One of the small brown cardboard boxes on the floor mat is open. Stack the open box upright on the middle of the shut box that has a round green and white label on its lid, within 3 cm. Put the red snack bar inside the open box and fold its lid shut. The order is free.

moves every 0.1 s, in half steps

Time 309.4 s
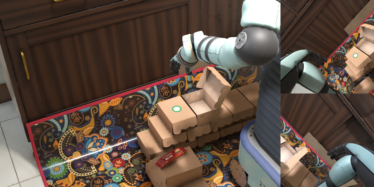C539 R586718594500600500458500591081t513490603i518589604m503590605e671669583 L521719539500600500542500409080t513510603i518411604m503411605e556639460

R502498499 L502496499
R502504499 L502502499
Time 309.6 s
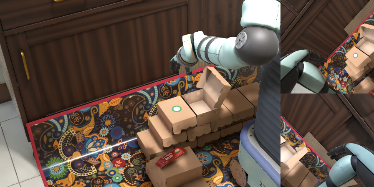C539 R586718594500600500458500591081t513490603i518589604m503590605e671669583 L521719539500600500542500409080t513510603i518411604m503411605e556639460

R503516498e499520503 L502516499e491510501
R503532498498500501500e498542523 L503532498497500499500e487522502
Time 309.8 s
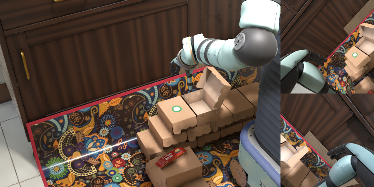C539 R587721594500600500458501591081t513490603i518589604m503590605e671670583 L521722538500600500542499409080t513510603i518411604m503411605e555640460

R502546499497500499500e494554535 L503544498e488532503
R500552500e494554523 L502550499e490534507
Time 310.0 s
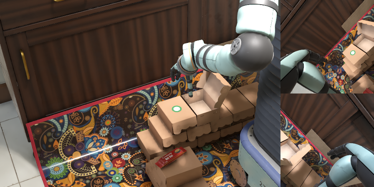C539 R587727594501600498458502591081t513490603i518589604m503590605e670676587 L521728538501600498542498409080t513510603i518411604m503411605e554644460

R502548499e498554511 L502548499e493534507
R502538499e497554517 L502538499e493530504
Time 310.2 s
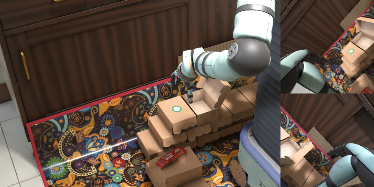C539 R587733593501600498458502591081t513490603i518589604m503590605e670682588 L521734538501600498542498409080t513510603i518411604m503411605e553648461

R502536499e493552529 L502534499e493530504
R500536500e491552530 L500534500e495530506
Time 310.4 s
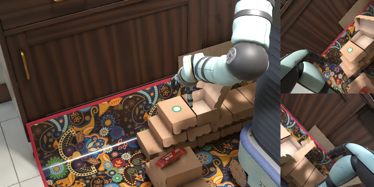C539 R587737593501600499458502591081t513490603i518589604m503590605e669688591 L521738538501600498542498409080t513510603i518411604m503411605e552651462

R500534500e490552531 L500534500e495530506
R501532502e489552537 L501534502e495528506
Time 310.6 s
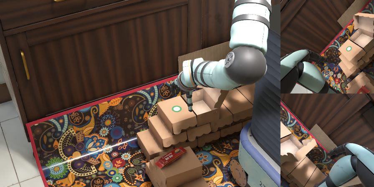C539 R587741593501600498458502591081t513490603i518589604m503590605e668694595 L521743538501600498542498409080t513510603i518411604m503411605e552654462

R501532502e489554530 L501532502e495528506
R500524503501500502500e493556517 L498524501503500500500e495522503
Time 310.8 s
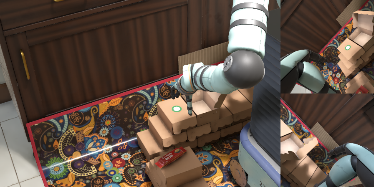C539 R587745594501600499458502591081t513490603i518589604m503590605e667700598 L521746538501600499542498409080t513510603i518411604m503411605e551657463

R500510503503500500500e494546509 L500510503e497512502
R500498503503500500500 L500498503e496504501
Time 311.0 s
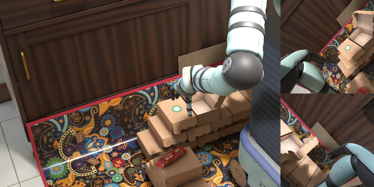C539 R587746594500600499458501591081t513490603i518589604m503590605e667706599 L521747539501600499542499409080t513510603i518411604m503411605e551659463

L500496500501500502500
hold
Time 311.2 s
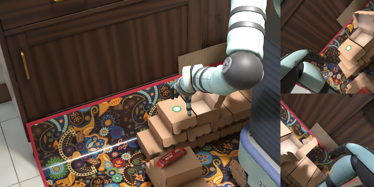C539 R586745595500600500458500591081t513490603i518589604m503590605e667706600 L521747539500600500542500409080t513510603i518411604m503411605e551659463

hold
hold
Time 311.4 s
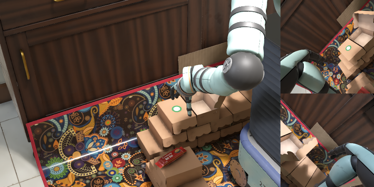C539 R586746594500600500458500591081t513490603i518589604m503590605e667706599 L521747539500600500542500409080t513510603i518411604m503411605e551659463

R515498507 L507506510t500495501i500505501m500505500
R532498514 L514518522500502500500t500490501i500510501m500511500
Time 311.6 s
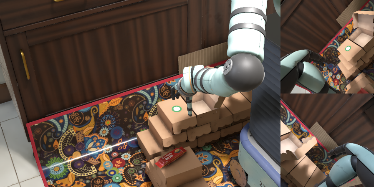C539 R589745596500600500458500591081t513490603i518589604m503590605e668706600 L522748541500600500542500409080t513508604i518414605m503413605e552660464

R554500523 L524534540500504500500t500489501i500512501m500512500
R568500529 L534548557500504500500t500488500i500512500m500512500
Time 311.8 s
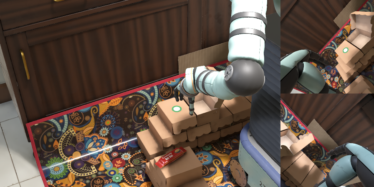C539 R595746598500600500458500591081t513490603i518589604m503590605e674705602 L525753546500600500540500408065t513500605i518422606m504421605e553666466

R559498527 L539556568500506500500t500489500i500511500m500512500
R539498519 L542558571500506500500t500489500i500511500m500512500
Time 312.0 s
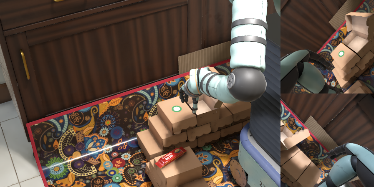C539 R601745601500600500458500591081t513490603i518589604m503590605e681704604 L529760554500600500538500408052t513493605i518429606m504429605e556675471

R520500508 L540560569500506500500t500487500i500511500m500512500
L540560569500508500500t500489500i500510500m500511500
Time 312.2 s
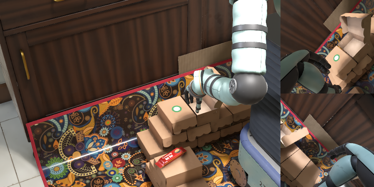C539 R603746602500600500458500591081t513490603i518589604m503590605e683704605 L534767562500600500536500407038t513486605i518436606m504436605e559683478

L542558571500508500500t500492500i500506500m500505500
L542558571500506500500t500497500i500504500m500504500
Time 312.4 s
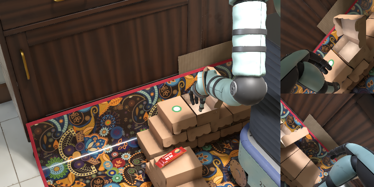C539 R602746602500600500458500591081t513490603i518589604m503590605e683704605 L538774570500600500533500406029t513482605i518440606m504440605e561690485

L542560571500506500500t500501500m500501500
L541560569500506500500t500495499i500505499m500503499
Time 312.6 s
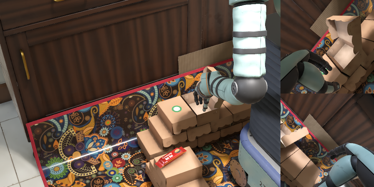C539 R602746602500600500458500591081t513490603i518589604m503590605e683704605 L543781578500600500531500405028t513482605i518441606m504441605e563696494

L538556566500506500500t500498500i500501500m500501500
L535550561500506500500i500499500
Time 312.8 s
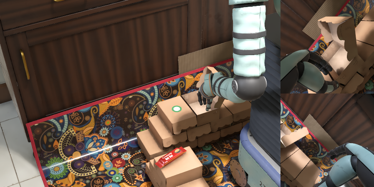C539 R602746602500600500458500591081t513490603i518589604m503590605e683704605 L547788585500600500529500404024t513479604i518443605m504442605e565700503

L526536546i500498500
L517522527500502500500
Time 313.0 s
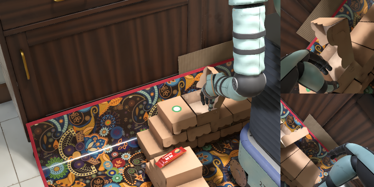C539 R602746602500600500458500591081t513490603i518589604m503590605e683704605 L549792590500600500528500404025t513480605i518442605m504442605e567703509

L508508511
L502500503
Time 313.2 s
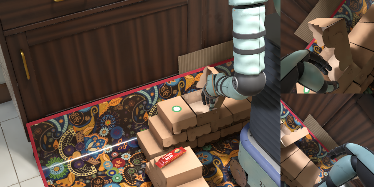C539 R602746602500600500458500591081t513490603i518589604m503590605e683704605 L550792591500600500527500404025t513480605i518442605m504442605e567703511

hold
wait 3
R502496499 L499496498
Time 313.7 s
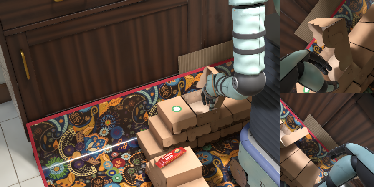C539 R603746602500600500458500591081t513490603i518589604m503590605e683704605 L550792591500600500527500404025t513480605i518442605m504442605e567703512

hold
L500496497
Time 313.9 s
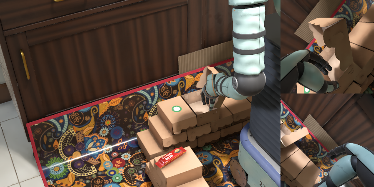C539 R603745602500600500458500591081t513490603i518589604m503590605e683704605 L550792591500600500527500404025t513480605i518442605m504442605e567703511

hold
hold
hold
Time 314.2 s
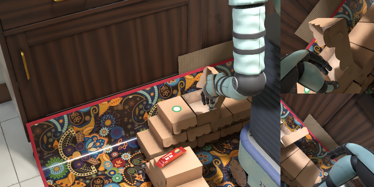C539 R603746602500600500458500591081t513490603i518589604m503590605e683704605 L550792590500600500527500404025t513480605i518442605m504442605e567703511

L500510500t500495500i500504500m500505500
L501526502
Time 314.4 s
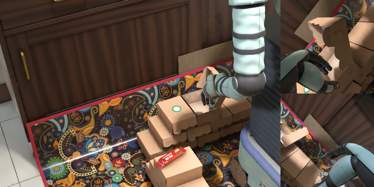C539 R603746602500600500458500591081t513490603i518589604m503590605e683704605 L550793590500600500527500404024t513479605i518442605m504443605e567704512

L501542502t500498500i500501500m500501500
L500552500t500493498i500504499m500502499
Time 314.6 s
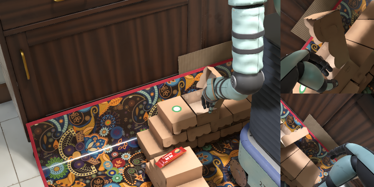C539 R603746602500600500458500591081t513490603i518589604m503590605e683704605 L550798590500600500527500404018t513476605i518445605m504446605e566705515

L500544500t500498500i500502500m500503500
L500530500t500496500i500504500m500505500
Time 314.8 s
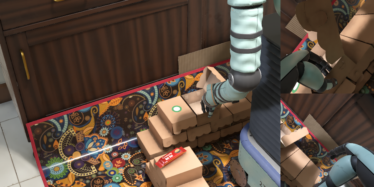C539 R603746602500600500458500591081t513490603i518589604m503590605e683704605 L550804590500600500527500404014t513473604i518447605m504446605e565706520

L500514500i500503500m500504500
L502502499t500496500i500504500m500505500
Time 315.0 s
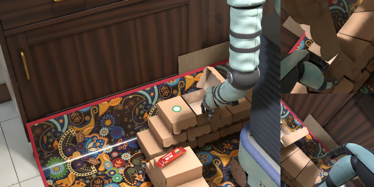C539 R603746602500600500458500591081t513490603i518589604m503590605e683704605 L550806590500600500527500404010t513472604i518448605m504449605e565706522

Lt500496500i500504500m500505500
Lt500496500i500504500m500505500
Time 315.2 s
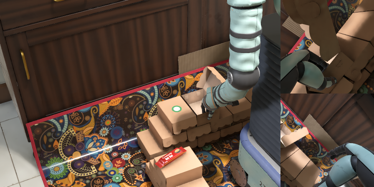C539 R603746602500600500458500591081t513490603i518589604m503590605e683704605 L550806590500600500527500404006t513470604i518450605m504452605e565706522

Lt500496500i500504500m500505500
Lt500496500i500504500m500505500
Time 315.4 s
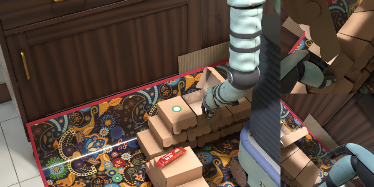C539 R603746602500600500458500591081t513490603i518589604m503590605e684704605 L550806590500600500527500404001t513468604i518453605m504455605e565706522

Lt500496500i500504500
Lt500499499i500504500m500501499
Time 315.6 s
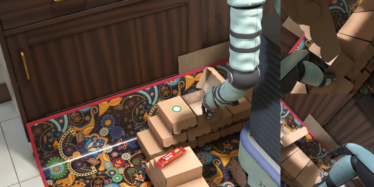C539 R603746602500600500458500591081t513490603i518589604m503590605e684704605 L550806590500600500527500404000t513467605i518455605m504457606e565706522

L500496500501500502500t501490496i500505498m500504498
L502490499504500502500t502481492i499510495m500506496
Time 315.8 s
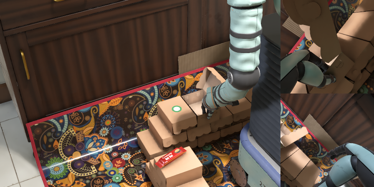C539 R603746602500600500458500591081t513490603i518589604m503590605e684704605 L550806590500600500527500404000t513466604i518456606m504457605e565706522

L502482499512500503500t503476489i499513493m501508496
L503470498522500506500t502478489
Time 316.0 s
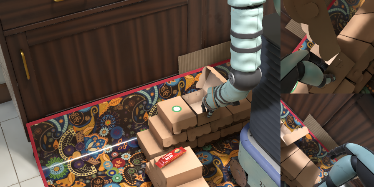C539 R603746602500600500458500591081t513490603i518589604m503590605e683704605 L550804591499600504527505404000t514464604i519456605m503457605e566706520

L506456498526500508500t502478489i497513493m501509495
L505436496521500505500i494511494
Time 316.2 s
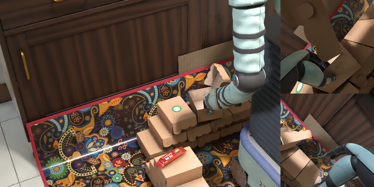C539 R603746602500600500458500591081t513490603i518589604m503590605e683704605 L551800591496599514527515405000t514465604i523458604m506456606e569704516

L503424498512500503500m498511494
L502436499507500503500
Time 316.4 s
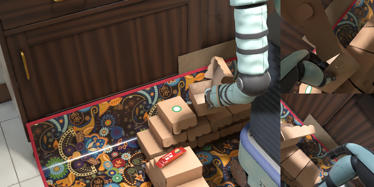C539 R603746602500600500458500591081t513490603i518589604m503590605e683704605 L551791591495598519527520406000t514464604i519457604m505456606e571702509

L500458500
L500480500
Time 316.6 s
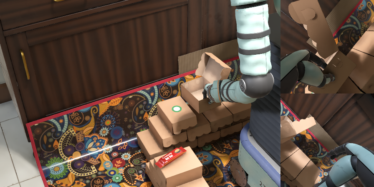C539 R603746602500600500458500591081t513490603i518589604m503590605e683704605 L551787591494598520527521406000t513464604i517456605m501458605e571701506

Lt503479490i499514493
hold
